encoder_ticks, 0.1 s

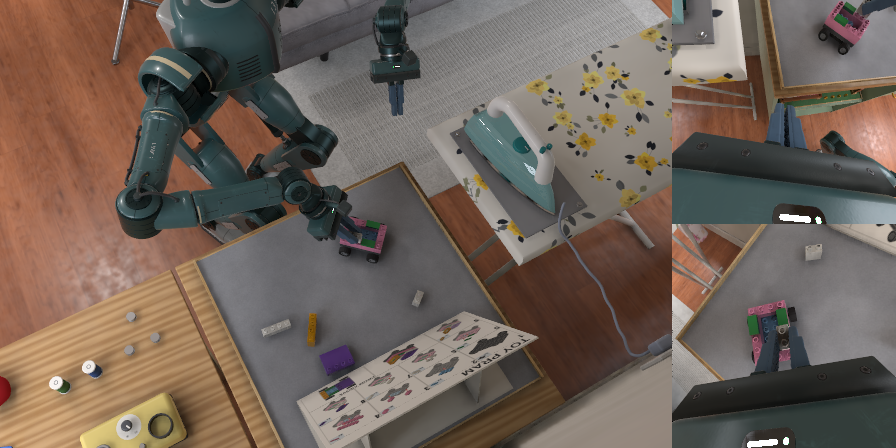R joints 110 66 -113 118 -111 52 45, 520 -253 94, 60 17 -78, 27 -96 -1, 15. L joints 73 48 -64 124 -108 69 23, 453 71 129, 42 -50 -75, -77 -63 -1, 3. Torso joints 238. Base. Camera 779 -800 1391, -21 38 -90, 86 51 1
3300,2795,763,3386,783,2638,2563,15,2882,2589,1317,3459,817,2837,2313,3,238,0,0,2048

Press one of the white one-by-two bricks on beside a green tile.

3297,2799,762,3391,774,2635,2568,0,2882,2590,1317,3459,817,2837,2314,7,238,0,0,2048
